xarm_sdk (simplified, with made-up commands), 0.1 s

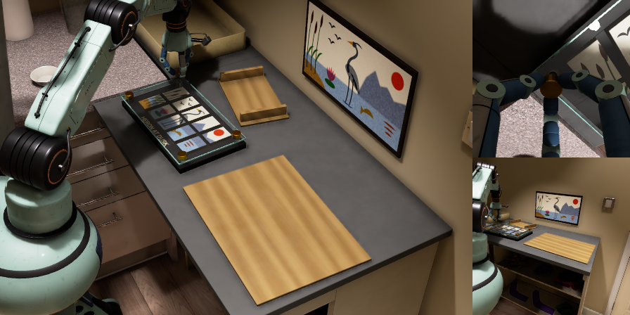R 448 471 67, -1 -1 -100, -87 -48 1, 19, tips 0 -17 146, 15 9 146, -16 9 146. Base. Camera -19 -1202 1171, 28 71 -64, 93 -36 0
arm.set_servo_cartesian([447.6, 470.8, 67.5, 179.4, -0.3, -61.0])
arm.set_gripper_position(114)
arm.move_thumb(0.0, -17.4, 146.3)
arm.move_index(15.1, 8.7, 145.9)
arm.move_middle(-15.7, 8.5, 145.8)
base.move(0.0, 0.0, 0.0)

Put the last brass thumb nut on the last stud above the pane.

arm.set_servo_cartesian([448.2, 469.6, 66.5, 179.4, -0.3, -61.2])
arm.set_gripper_position(26)
arm.move_thumb(0.0, -8.5, 142.3)
arm.move_index(4.5, 2.4, 140.2)
arm.move_middle(-4.5, 1.1, 139.4)
base.move(-0.2, -0.2, 0.0)
